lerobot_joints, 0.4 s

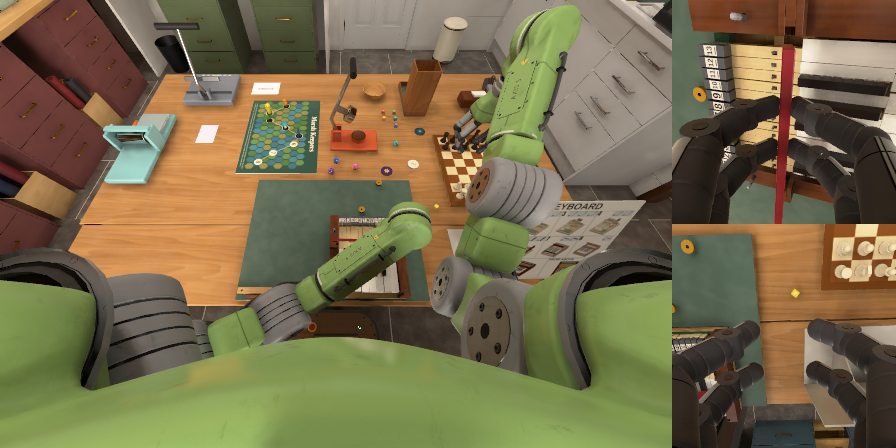R joints 20 31 78 5 119 149 -170, 581 -378 1103, 0 0 -100, 0 -100 0, 34, tips 18 -25 147, 18 25 147, -18 25 147, -18 -25 147. L joints -59 -17 68 63 35 -134 103, 356 -139 935, 27 2 -96, -96 0 -27, 2, tips 18 9 146, 18 -9 146, -18 -10 146, -18 8 146. Torso joints 739. Base. Head 0 63. Camera 97 -3 1566, 45 0 -89, 0 -100 0
{"right_j1.pos": 19.7, "right_j2.pos": 30.5, "right_j3.pos": 78.0, "right_j4.pos": 4.9, "right_j5.pos": 119.1, "right_j6.pos": 148.8, "right_j7.pos": -170.3, "right_grip.pos": 27, "right_thumb_x.pos": 18.3, "right_thumb_y.pos": -24.7, "right_thumb_z.pos": 146.9, "right_index_x.pos": 18.4, "right_index_y.pos": 25.4, "right_index_z.pos": 146.8, "right_middle_x.pos": -18.4, "right_middle_y.pos": 25.4, "right_middle_z.pos": 146.7, "right_ring_x.pos": -18.4, "right_ring_y.pos": -24.9, "right_ring_z.pos": 146.6, "left_j1.pos": -58.8, "left_j2.pos": -17.5, "left_j3.pos": 68.2, "left_j4.pos": 63.2, "left_j5.pos": 35.1, "left_j6.pos": -134.1, "left_j7.pos": 103.5, "left_grip.pos": 2, "left_thumb_x.pos": 18.3, "left_thumb_y.pos": 9.4, "left_thumb_z.pos": 146.1, "left_index_x.pos": 18.4, "left_index_y.pos": -8.7, "left_index_z.pos": 146.2, "left_middle_x.pos": -18.4, "left_middle_y.pos": -9.8, "left_middle_z.pos": 146.0, "left_ring_x.pos": -18.4, "left_ring_y.pos": 8.3, "left_ring_z.pos": 146.2, "t1.pos": 739.2, "forward.pos": 0.0, "left.pos": 0.0, "turn_left.pos": 0.0, "pan.pos": 0.0, "tilt.pos": 63.1}

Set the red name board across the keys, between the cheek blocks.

{"right_j1.pos": 19.7, "right_j2.pos": 31.4, "right_j3.pos": 78.8, "right_j4.pos": 3.0, "right_j5.pos": 119.5, "right_j6.pos": 148.5, "right_j7.pos": -169.9, "right_grip.pos": 27, "right_thumb_x.pos": 18.2, "right_thumb_y.pos": -24.7, "right_thumb_z.pos": 147.0, "right_index_x.pos": 18.4, "right_index_y.pos": 25.3, "right_index_z.pos": 146.9, "right_middle_x.pos": -18.4, "right_middle_y.pos": 24.9, "right_middle_z.pos": 146.7, "right_ring_x.pos": -18.4, "right_ring_y.pos": -25.0, "right_ring_z.pos": 146.6, "left_j1.pos": -59.5, "left_j2.pos": -14.4, "left_j3.pos": 64.0, "left_j4.pos": 62.9, "left_j5.pos": 31.8, "left_j6.pos": -130.0, "left_j7.pos": 101.6, "left_grip.pos": 0, "left_thumb_x.pos": 18.5, "left_thumb_y.pos": -5.8, "left_thumb_z.pos": 138.8, "left_index_x.pos": 18.4, "left_index_y.pos": 14.5, "left_index_z.pos": 134.0, "left_middle_x.pos": -18.4, "left_middle_y.pos": 14.1, "left_middle_z.pos": 133.1, "left_ring_x.pos": -18.4, "left_ring_y.pos": -15.2, "left_ring_z.pos": 134.2, "t1.pos": 734.6, "forward.pos": 0.0, "left.pos": -0.2, "turn_left.pos": 0.0, "pan.pos": 0.0, "tilt.pos": 62.9}
